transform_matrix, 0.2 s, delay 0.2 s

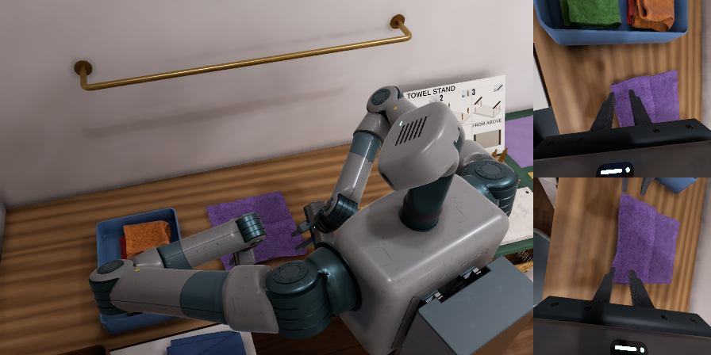R 430 -25 882, 43 18 -89, 89 -26 38, 32. L 488 170 881, 40 3 -92, 89 -26 38, 32. Base. Camera -268 512 2099, 58 -36 -73, -52 -85 0
right matrix: 0.167 0.887 0.430 0.430 0.948 -0.265 0.177 -0.025 0.271 0.378 -0.885 0.882; gripper: 0.032
left matrix: 0.233 0.887 0.399 0.488 0.964 -0.265 0.025 0.170 0.128 0.379 -0.917 0.881; gripper: 0.032
base: 0.000 0.000 0.000

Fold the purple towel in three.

right matrix: 0.177 0.901 0.397 0.432 0.945 -0.268 0.189 -0.026 0.276 0.342 -0.898 0.897
left matrix: 0.237 0.900 0.365 0.491 0.963 -0.268 0.038 0.169 0.132 0.343 -0.930 0.896
